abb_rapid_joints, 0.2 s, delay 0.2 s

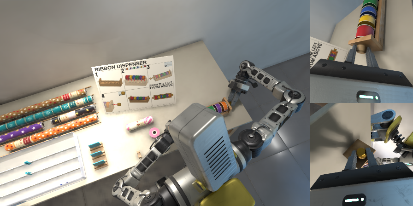R joints 70 85 -88 83 -48 104 111, 283 -408 61, -42 66 -62, -74 14 65, 29. L joints 31 22 -65 126 26 -52 139, 337 -114 60, 36 -82 -45, -66 12 -74, 28. Torso joints 337. Base. Camera 33 197 1145, 40 -21 -90, -53 -85 -4
T_ROB_R: MoveAbsJ [70.4,84.5,-87.5,82.6,-47.8,103.7,111.0], vmax, fine, tool0;
T_ROB_R: g_MoveTo 28.7;
T_ROB_L: MoveAbsJ [30.6,22.5,-64.6,125.8,25.9,-52.0,139.0], vmax, fine, tool0;
T_ROB_L: g_MoveTo 28.3;
Set_torso [337.4];
Set_base [0.0,0.0,0.0];

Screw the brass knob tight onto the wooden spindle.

T_ROB_R: MoveAbsJ [71.9,76.1,-93.7,71.2,-43.3,114.0,115.8], vmax, fine, tool0;
T_ROB_R: g_MoveTo 39.9;
T_ROB_L: MoveAbsJ [23.6,24.4,-66.9,125.4,7.3,-39.0,133.7], vmax, fine, tool0;
T_ROB_L: g_MoveTo 43.3;
